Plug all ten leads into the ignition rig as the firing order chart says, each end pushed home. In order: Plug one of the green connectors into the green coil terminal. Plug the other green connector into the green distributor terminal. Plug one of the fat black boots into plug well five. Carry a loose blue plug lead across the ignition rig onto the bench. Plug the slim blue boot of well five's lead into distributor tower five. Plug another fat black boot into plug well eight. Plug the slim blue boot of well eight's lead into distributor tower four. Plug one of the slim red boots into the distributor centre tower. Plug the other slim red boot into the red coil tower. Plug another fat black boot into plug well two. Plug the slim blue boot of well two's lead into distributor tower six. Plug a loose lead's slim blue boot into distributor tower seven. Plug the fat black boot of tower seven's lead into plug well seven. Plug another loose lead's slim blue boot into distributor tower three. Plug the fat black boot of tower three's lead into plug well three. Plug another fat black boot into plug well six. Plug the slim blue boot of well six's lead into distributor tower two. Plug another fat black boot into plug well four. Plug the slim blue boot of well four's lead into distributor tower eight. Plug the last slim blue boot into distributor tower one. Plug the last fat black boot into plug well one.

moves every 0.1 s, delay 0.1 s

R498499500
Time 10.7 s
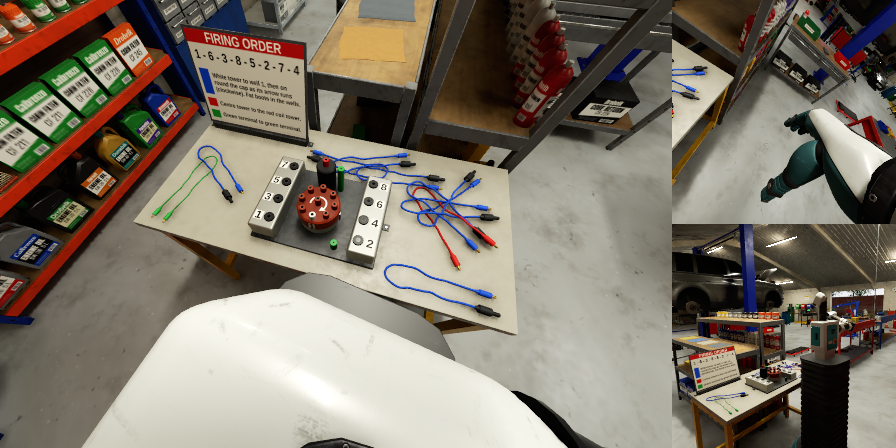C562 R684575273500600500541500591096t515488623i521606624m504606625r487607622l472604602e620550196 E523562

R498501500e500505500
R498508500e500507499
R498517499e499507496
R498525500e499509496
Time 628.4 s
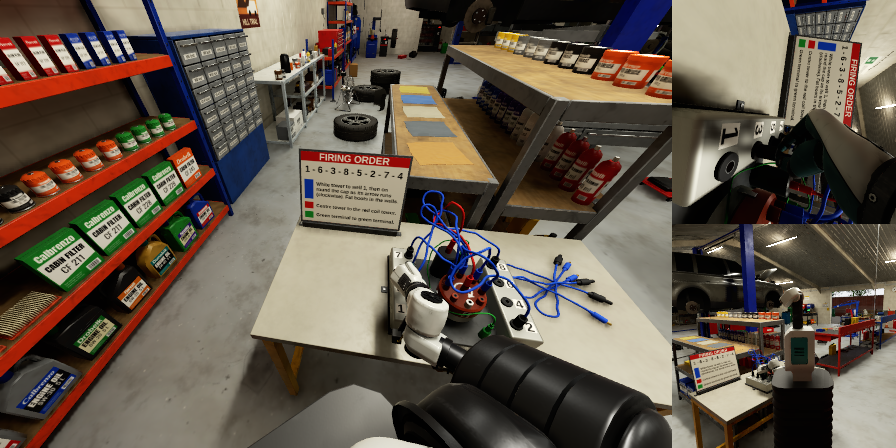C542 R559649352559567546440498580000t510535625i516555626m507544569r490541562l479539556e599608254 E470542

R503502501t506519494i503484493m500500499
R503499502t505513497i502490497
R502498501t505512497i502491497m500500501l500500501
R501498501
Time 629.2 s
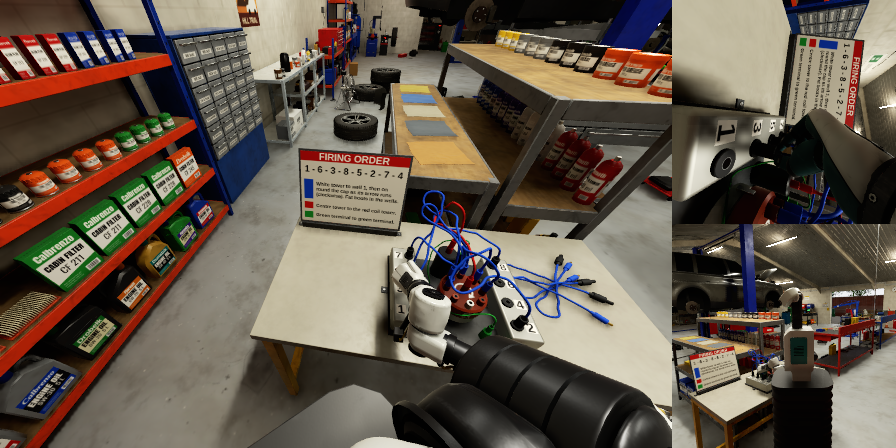C542 R560648351558568544440500580000t513535625i517555626m507544570r490541562l478540556e602604255 E470542

hold
R499497501
R498496500m500500501r500500501l501499501
R498498500t502506498i500496498l500499501
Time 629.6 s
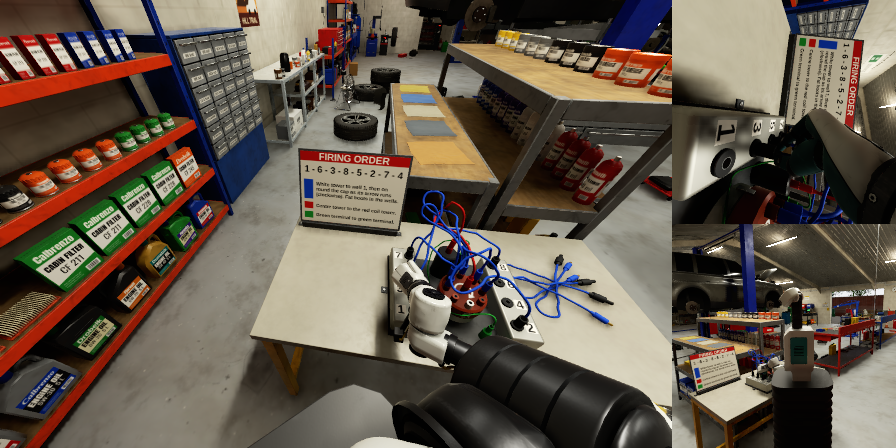C542 R560648351558568544440500580000t514535625i517555626m507544570r490541563l479540556e602603256 E470542

R497500500t501495499i499507499m499500503r500500502l500499502
Rt501488499i498515499m499500503r500500502
R498500500t501487499i498516499l500500502
Ri499511500r500500502
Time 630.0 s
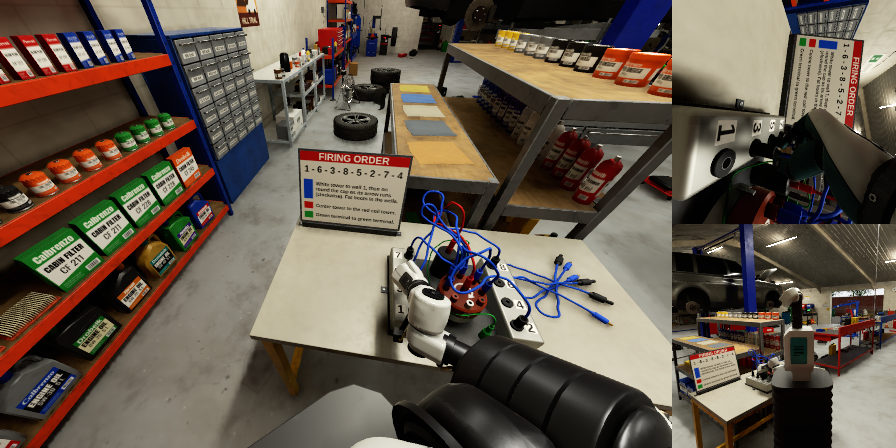C542 R560648351559568544440500580014t515526624i515567625m506544574r490540565l478539559e601604255 E470542

R497498500t500496500m500500501
R491489496
R485479490
R482473488
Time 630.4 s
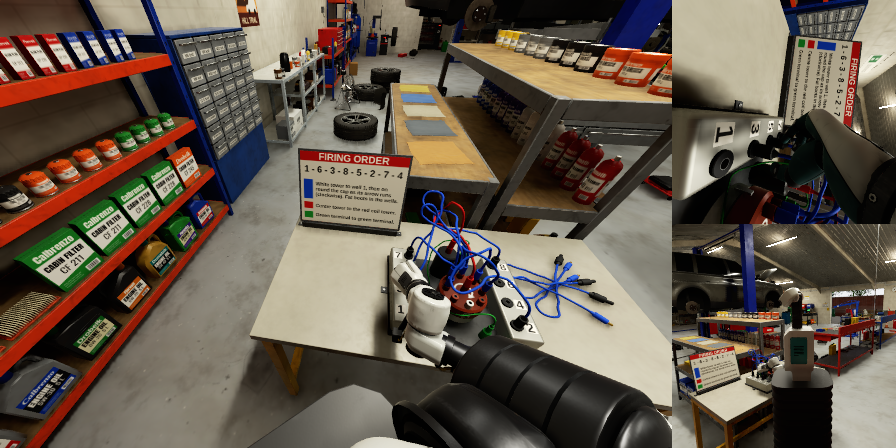C542 R557644349558568544440500580020t515522624i515572625m506544574r490540566l478539559e600606253 E470542

R483474489
R489483493
hold
hold
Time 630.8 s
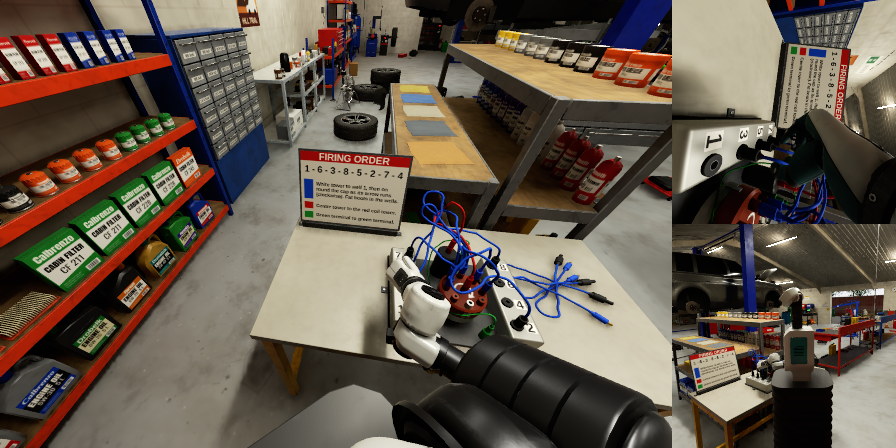C542 R553637346558568544440500580020t515522624i515572625m506544574r490540566l478539559e596610251 E470542

hold
hold
R496493508501502500500t500498500i500502500
R494486517502504501500
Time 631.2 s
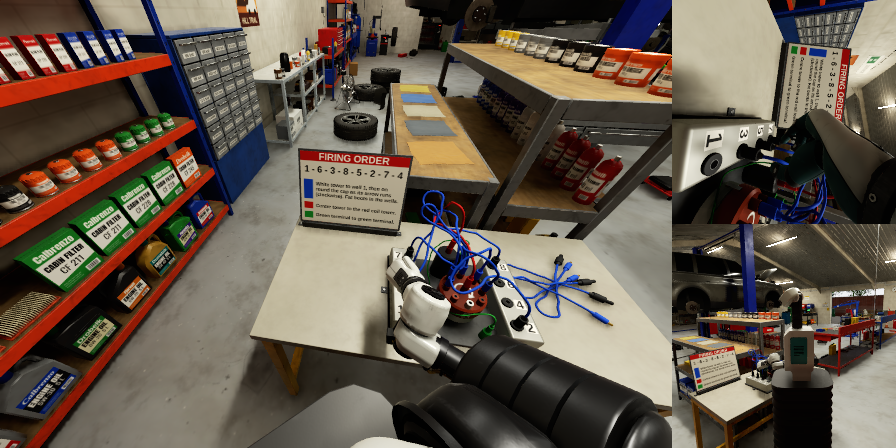C542 R553637347559568544441499581021t515522624i515572625m506544574r490540566l478539559e595611252 E470542

R490480529502507503500i500501500
R487478536500509503500
R490471538498511503500
R497466537497511503500
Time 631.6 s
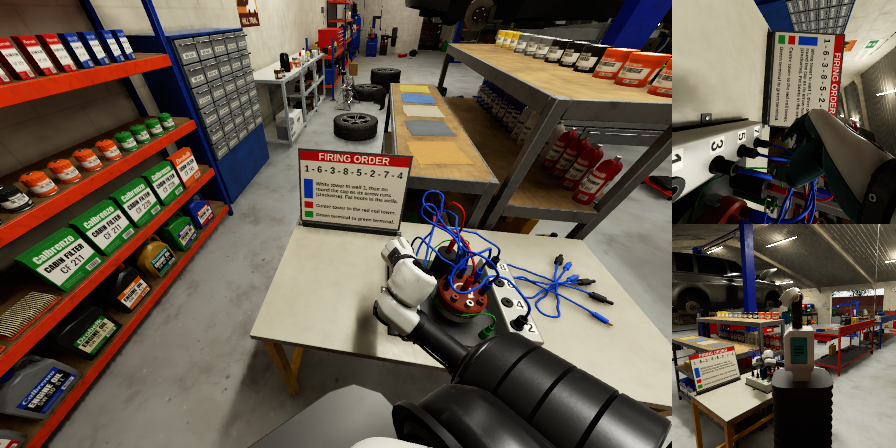C542 R550628360561570537451497587023t515520624i515573625m506544574r490540566l478539559e580623266 E470542

R502467539497510503500
R503471541496509503500
R501477533497507502500
R500482523498505502500
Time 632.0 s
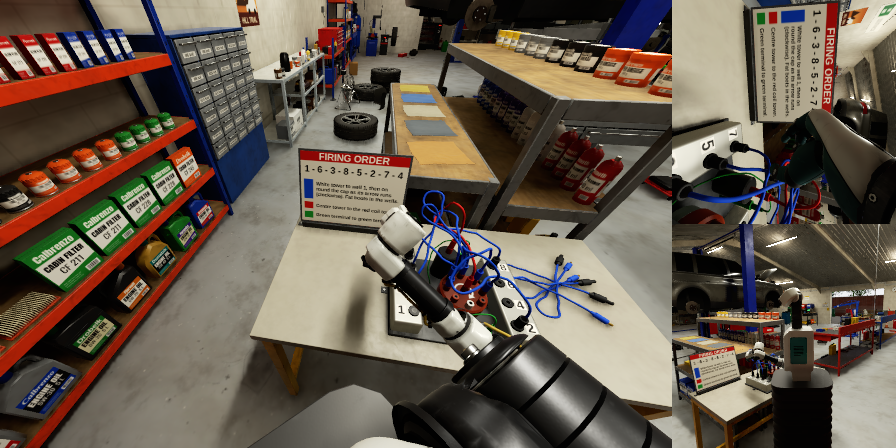C542 R552617374562575525462500593023t515520624i515573625m506544574r490540566l478539559e573620288 E470542

R499490511
hold
hold
hold
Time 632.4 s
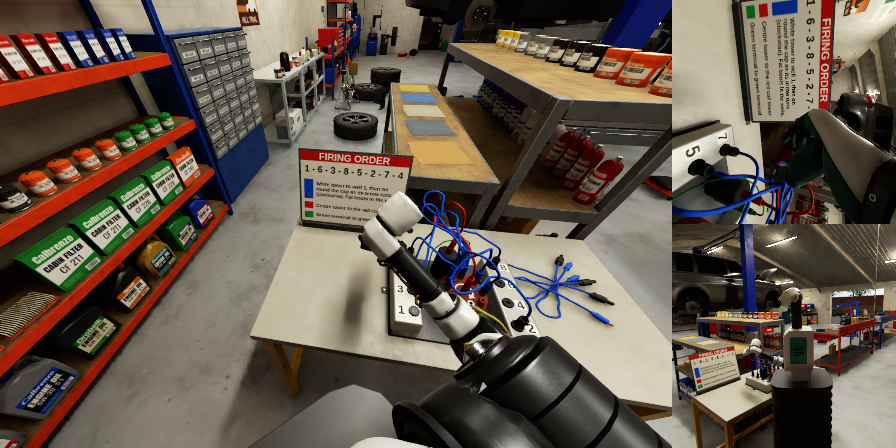C542 R552615377561576523464500593023t515520624i515573625m506544574r490540566l478539559e572619292 E470542

hold
hold
R499498499
hold
hold
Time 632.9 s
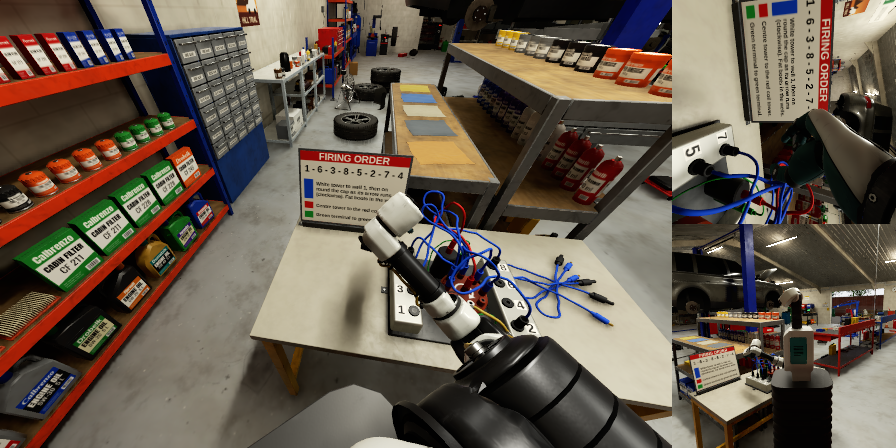C542 R552615377561575523464500593023t515520624i515573625m506544574r490540566l478539559e572619291 E470542

R499499499
hold
hold
hold
B498498500
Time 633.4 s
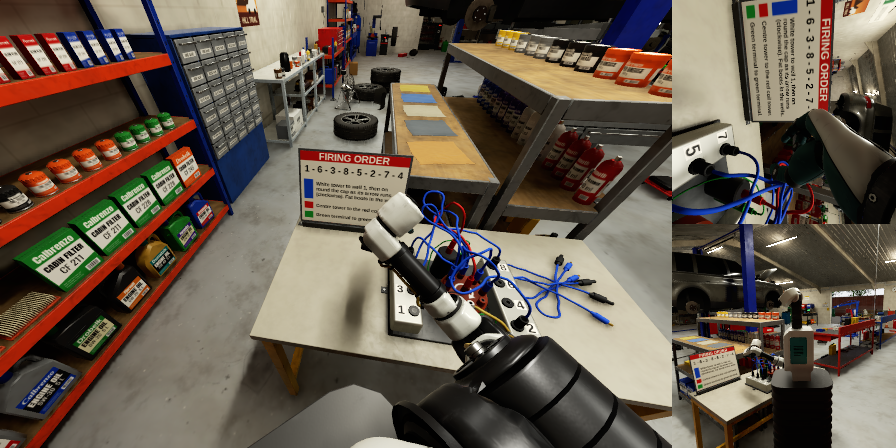C542 R552615377561575523464500593023t515520624i515573625m506544574r490540566l478539559e572619291 E470542

B496496500
B494494500
B492492500
B490490501
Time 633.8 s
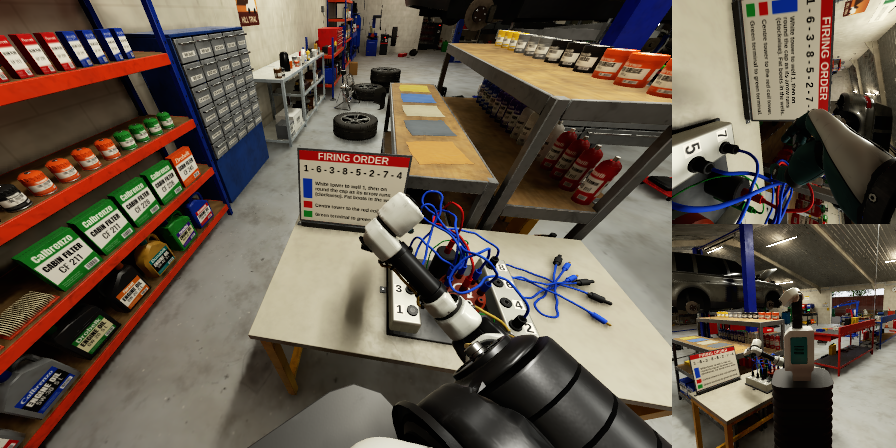C542 R553615377561575523464500593023t515520624i515573625m506544574r490540566l478539559e574619291 E470542

B489489501
B487487501
B485485501
B483483501
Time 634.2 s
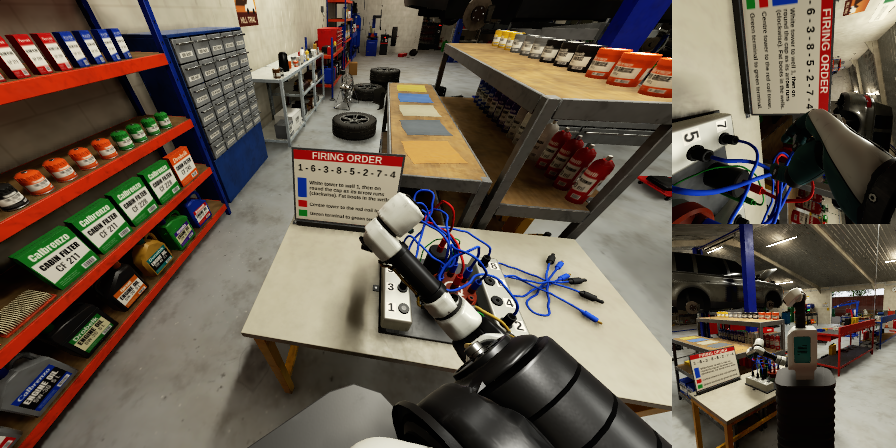C542 R553615377561575523464500593023t515520624i515573625m506544574r490540566l478539559e574619291 E470542

B481481501
B479480501
B478478501
B477476501
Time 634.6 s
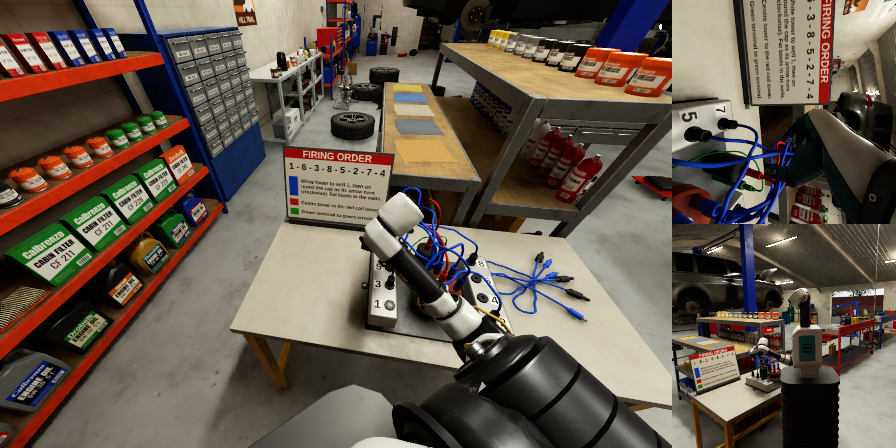C542 R553615377561575523464500593023t515520624i515573625m506544574r490540566l478539559e575619291 E470542

B476475502
B474474502
B472473502
B471471501
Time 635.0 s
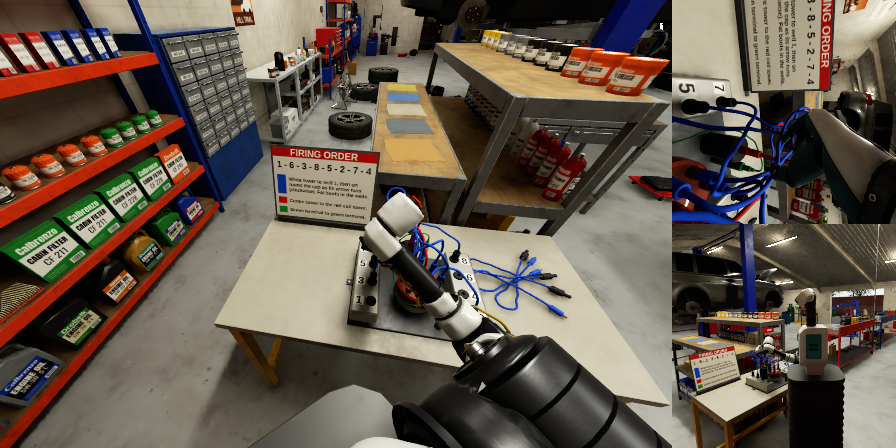C542 R553615377561575523464500593022t515521624i515573625m506544574r490540566l478539559e575619290 E470542

B470470501
B469469502
B468469502
Rt494495501 B468468502
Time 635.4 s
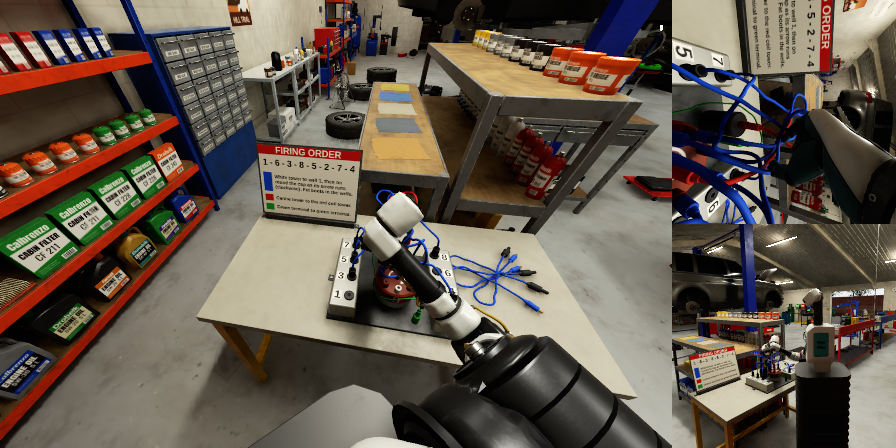C542 R552615377561576523464500593019t521524624i515573625m506544574r490540566l478539559e575619291 E470542

Rt490493501 B467467501
Rt485491501 B466466501
Rt496498500 B466466502
Rt501501500 B466466503
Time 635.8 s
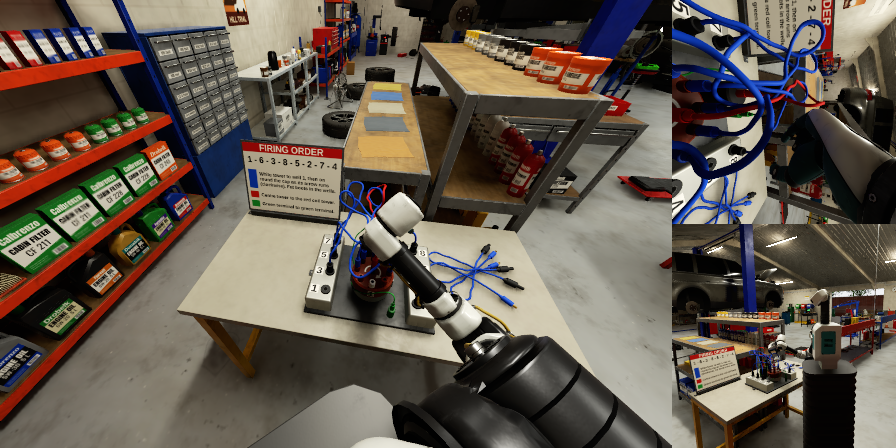C542 R553615377561576523465500594025t512518625i515573625m506544574r490540566l478539559e576619291 E470542

Rt503502500 B466466503
B466465502
B466466502
B465465502
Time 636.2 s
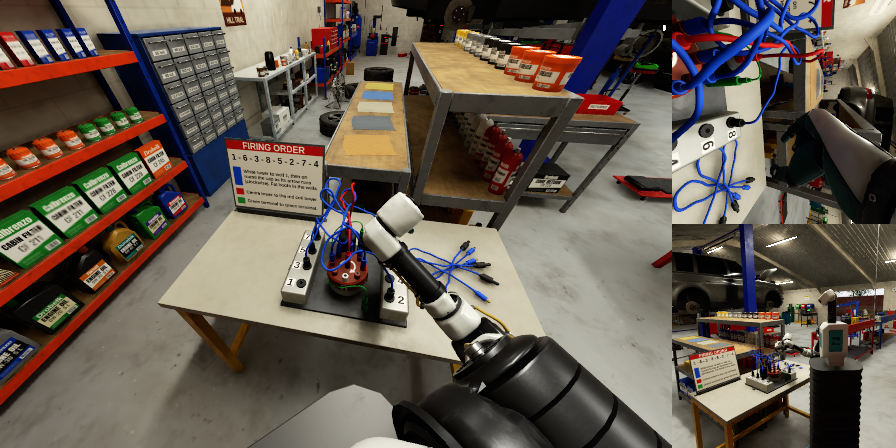C542 R552615377561575524464500593023t514520625i515573625m506544574r490540566l478539559e575619291 E470542

B466465502
B467466502
B467467502
B467468502
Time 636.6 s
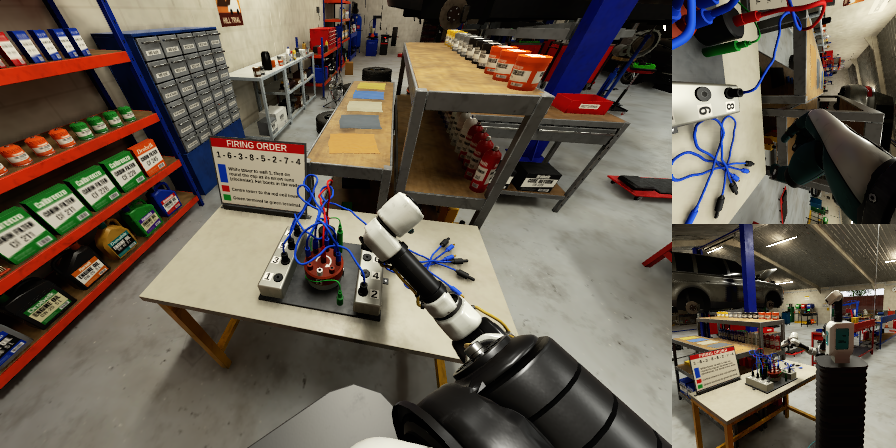C542 R552615377561575523464500593023t514520625i515573625m506544574r490540566l478539559e574619291 E470542

R498498499 B468469502
B469469502
B470470502
B471470502
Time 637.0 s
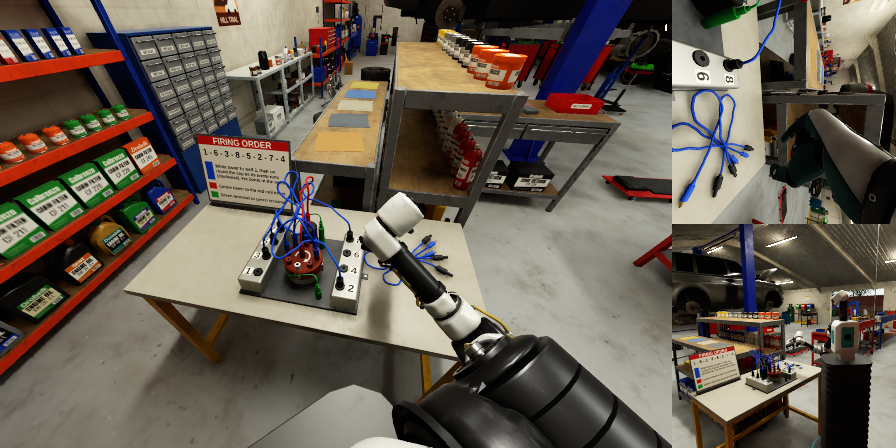C542 R552615377561575524464500593023t514520625i515573625m506544574r490540566l478539559e574619291 E470542

B472472502
B473473501
B474475501
B476476501
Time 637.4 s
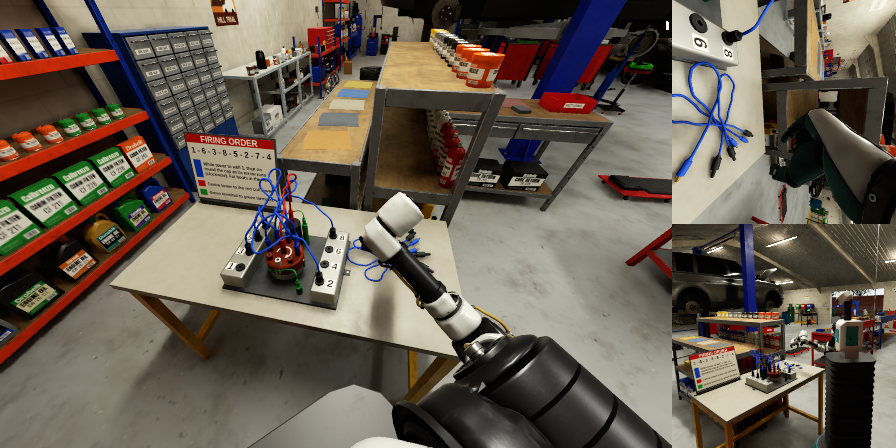C542 R552615377561575523464500593023t514520625i515573625m506544574r490540566l478539559e574619291 E470542

B478477502
B479478502
B480481501
B482483501
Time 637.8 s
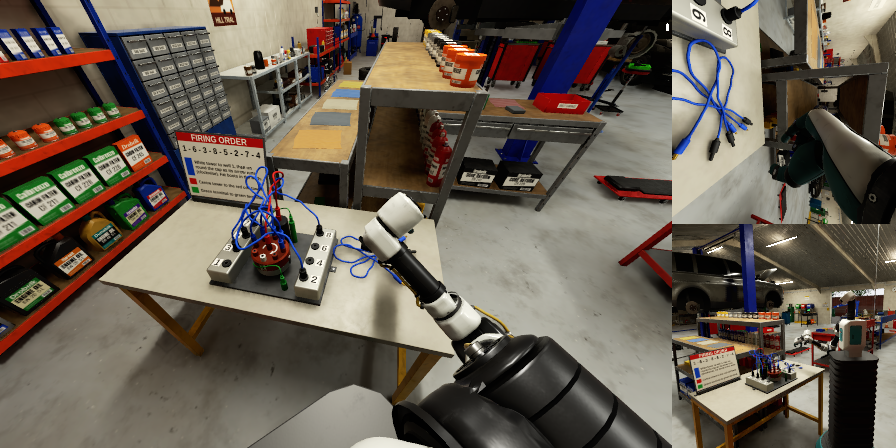C542 R552615377561575523464500593023t514520625i515573625m506544574r490540566l478539559e573619291 E470542

B484484501
B486486501
B488488500
B490489500
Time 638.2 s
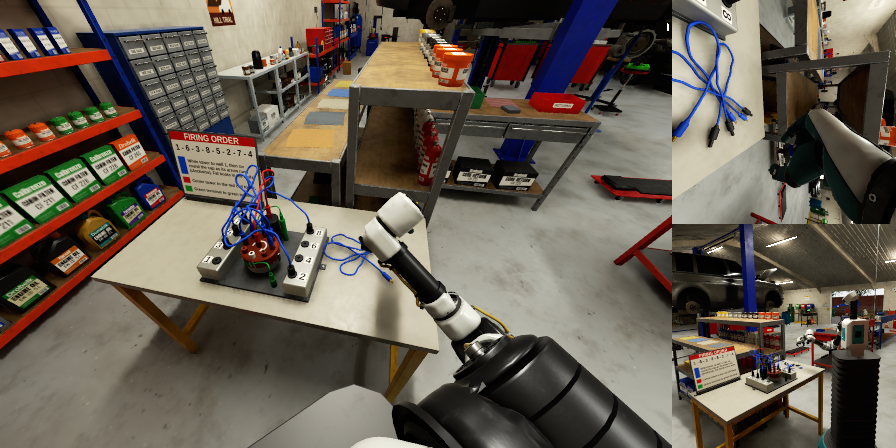C542 R552615377561575524464500593023t514520625i515573625m506544574r490540566l478539559e573619291 E470542

B492491501
B493493501
B495496500
B497498500
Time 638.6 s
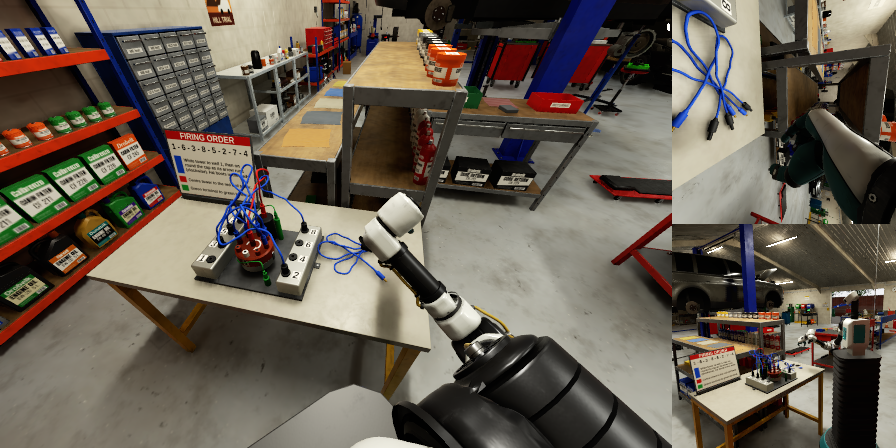C542 R552615377561575523464500593023t514520625i515573625m506544574r490540566l478539559e572619291 E470542

hold
hold
hold
hold
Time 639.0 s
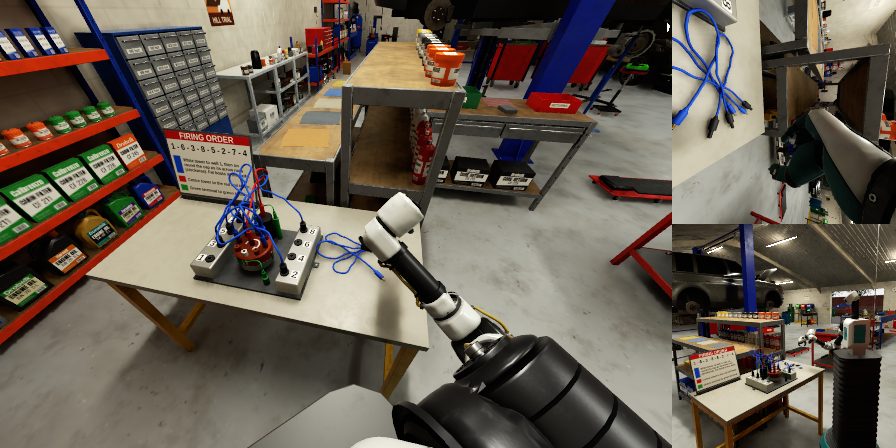C542 R552615377561575524464500593023t514520625i515573625m506544574r490540566l478539559e572619291 E470542

hold
hold
hold
hold
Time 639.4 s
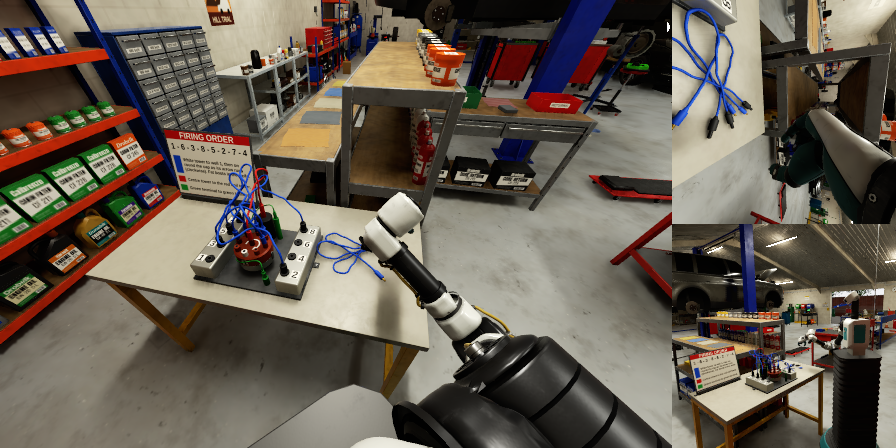C542 R553615377561575523464500593023t514520625i515573625m506544574r490540566l478539559e572619291 E470542

R498502506500502501500
R498508514500504502500
R497521521500505502500
R496533526500506502500
